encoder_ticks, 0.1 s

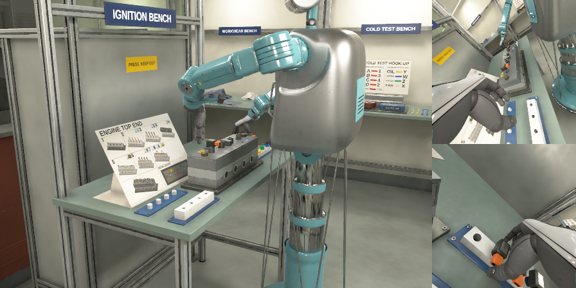R joints 53 62 -90 94 25 -34 69, 462 -358 72, 0 0 -100, 100 0 0, 40, tips 15 9 125, 15 84 126, 6 43 74. L joints 79 108 -95 122 118 -50 -62, 270 397 265, 0 0 -100, -50 87 0, 32, tips 16 -23 124, 24 -70 125, 6 -70 125. Torso joints 451. Base. Camera -383 1492 572, 46 -85 -25, -88 -47 0
2651,2756,1024,3115,2334,1659,2834,40,15,9,125,15,84,126,6,43,74,2951,3281,963,3440,3390,1475,1340,32,16,-23,124,24,-70,125,6,-70,125,451,0,0,2048

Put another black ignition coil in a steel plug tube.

2651,2757,1024,3116,2334,1659,2834,35,15,12,125,15,80,126,6,43,73,2951,3281,963,3440,3390,1475,1340,32,16,-24,124,24,-70,125,6,-71,125,451,0,0,2048
